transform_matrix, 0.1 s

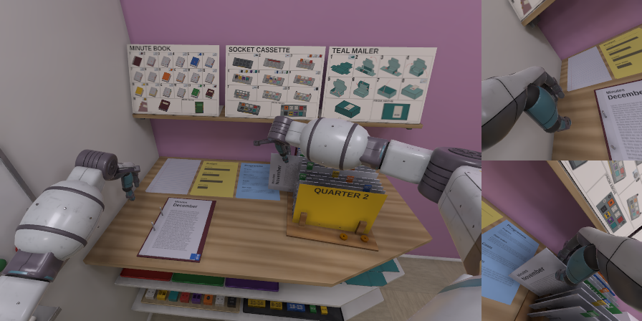R 762 -571 214, -1 -31 -95, 81 -56 18, 14, tips 21 41 154, 34 75 155, 9 76 155. L 896 64 157, 6 -2 -100, -98 20 -6, 52, tips 21 -22 153, 30 -94 154, 6 -95 154. Base. Head -26 34. Camera 126 -39 734, 75 -36 -56, -44 -90 0
right matrix: 0.589 0.808 -0.008 0.762 0.766 -0.561 -0.314 -0.571 -0.258 0.178 -0.950 0.214; gripper: 0.014; thumb: 0.021 0.041 0.154; index: 0.034 0.075 0.155; middle: 0.009 0.076 0.155
left matrix: -0.197 -0.979 0.056 0.896 -0.980 0.196 -0.018 0.064 0.006 -0.058 -0.998 0.157; gripper: 0.052; thumb: 0.021 -0.022 0.153; index: 0.030 -0.094 0.154; middle: 0.006 -0.095 0.154
base: 0.000 0.000 0.000
head: -0.452 0.593

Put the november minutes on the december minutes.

right matrix: 0.611 0.787 0.083 0.746 0.789 -0.598 -0.142 -0.590 -0.063 0.152 -0.986 0.218; thumb: 0.020 0.041 0.153; index: 0.033 0.076 0.155
left matrix: -0.198 -0.979 0.055 0.896 -0.980 0.198 -0.017 0.064 0.006 -0.057 -0.998 0.157; middle: 0.006 -0.094 0.154
